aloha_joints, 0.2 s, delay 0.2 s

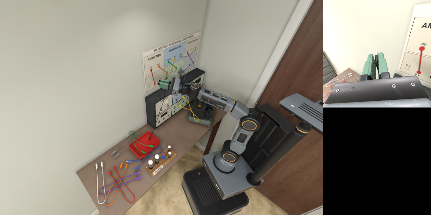R joints 48 -8 92 -95 -17 -93, 439 -335 511, 86 -51 8, -52 -84 17, 11. Torso joints 365. Base. Camera 689 394 1039, -24 -69 -68, -95 31 1
[0.833, -0.138, 1.601, -1.658, -0.296, -1.628, 0.11, 0.365, 0.000, 0.000, 0.000]

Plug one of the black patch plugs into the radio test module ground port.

[0.851, -0.049, 1.356, -1.724, -0.281, -1.566, 0.00, 0.365, 0.000, 0.000, 0.000]
